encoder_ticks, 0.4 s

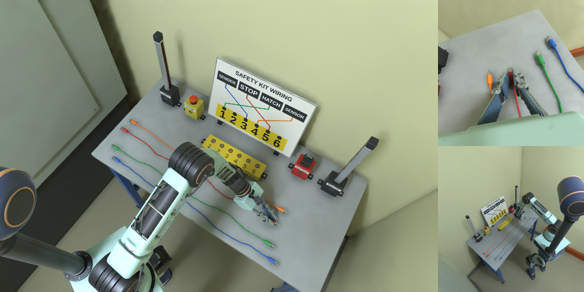R joints -17 57 -3 103 -77 45 -27, 563 -74 847, 27 -68 -68, -93 -37 -1, 13. Torso joints 415. Base. Camera 197 -212 2088, 28 37 -89, 81 -58 1
1855,2697,2009,3224,1170,2560,1743,13,415,0,0,2048

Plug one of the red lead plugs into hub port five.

1857,2670,2011,3237,1180,2564,1730,0,415,0,0,2048
